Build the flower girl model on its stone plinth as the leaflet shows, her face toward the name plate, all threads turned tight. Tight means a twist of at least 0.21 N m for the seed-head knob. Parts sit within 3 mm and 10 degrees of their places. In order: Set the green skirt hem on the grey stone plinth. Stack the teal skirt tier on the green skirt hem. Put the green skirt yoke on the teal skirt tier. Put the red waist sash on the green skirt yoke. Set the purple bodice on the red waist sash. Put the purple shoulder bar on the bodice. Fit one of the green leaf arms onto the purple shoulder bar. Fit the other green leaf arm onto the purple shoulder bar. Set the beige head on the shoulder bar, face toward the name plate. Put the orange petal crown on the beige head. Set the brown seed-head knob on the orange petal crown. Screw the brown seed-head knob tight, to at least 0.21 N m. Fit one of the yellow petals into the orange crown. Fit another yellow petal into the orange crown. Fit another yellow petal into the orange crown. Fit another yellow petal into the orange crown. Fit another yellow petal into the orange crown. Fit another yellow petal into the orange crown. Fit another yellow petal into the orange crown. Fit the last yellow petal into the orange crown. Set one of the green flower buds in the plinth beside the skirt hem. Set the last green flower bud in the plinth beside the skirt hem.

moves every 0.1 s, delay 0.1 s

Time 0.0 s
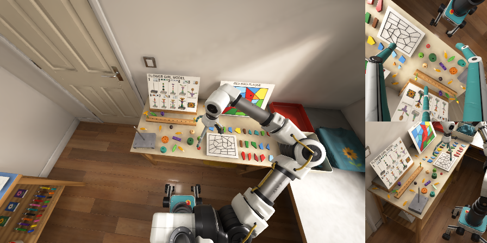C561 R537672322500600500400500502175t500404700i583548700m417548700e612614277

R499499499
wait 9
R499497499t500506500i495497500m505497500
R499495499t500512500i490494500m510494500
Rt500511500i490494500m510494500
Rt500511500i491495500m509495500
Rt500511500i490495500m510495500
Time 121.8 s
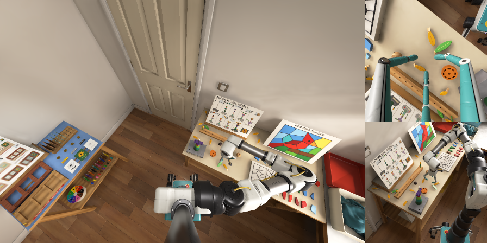C561 R594769309525597504410522537054t500467699i529517700m471517699e645667260

Rm502498501
Rt500502501i506503501m502499501
Rt500502501i506504501m503498501
Rt500502501i506504501
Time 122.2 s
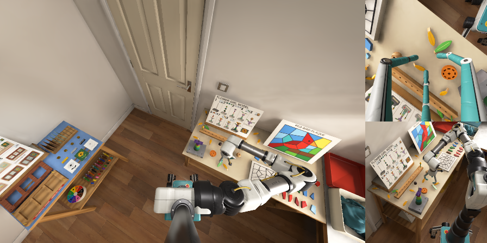C561 R594769309525597504410522536056t500469700i536520701m473516701e645667260

Rt500503500i506503500m504498500
Rt500504500i505502500m504498500
Rt500504500i504502500m504498500
Rt500504500i504503499m504497499
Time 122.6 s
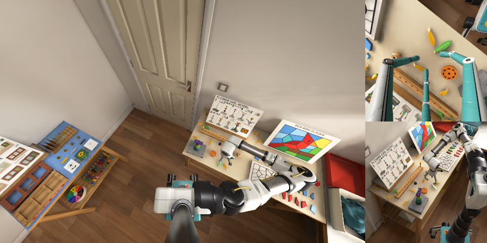C561 R594769309525597504409522536055t500473701i543524701m478513701e645667260

Rt500504500i503502499m504497499
Rt500504500i504502499m504498500
Rt500505499i504503499m504498500
Rt500505500i504503500m504498500
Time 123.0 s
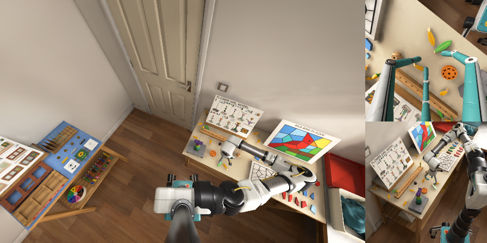C561 R594769309525597504410522536051t500479701i548527700m483510701e645667260

R499500499t500504499i504502499m504498499
R499504500t500504499m504498499
R499509500500500499500t500505499m504498499e499500504
R498514500m503498500
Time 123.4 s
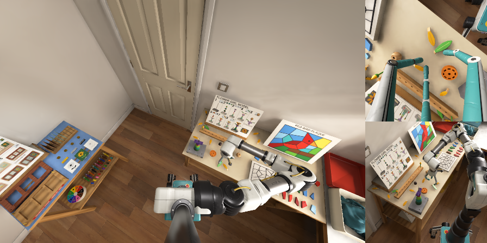C561 R595770309525597504410522536047t500485700i552530699m488507700e645667260

R498517500t500503500
R498518499t500502500
R499515499
R499511499
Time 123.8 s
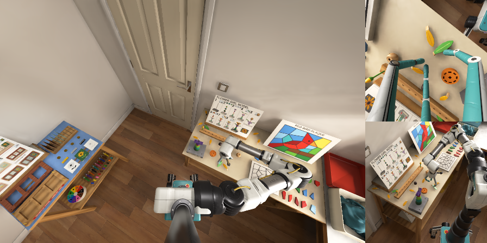C561 R594777309526597504410523536042t500489699i552530699m490506700e644669263

R499506499
hold
R499500499
hold
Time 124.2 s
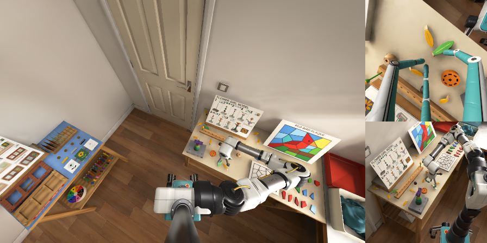C561 R594779309526597504410523536042t500489699i552530699m490506700e643670264

hold
R499500499
R499501499
R499503498
R500503498
R500503498
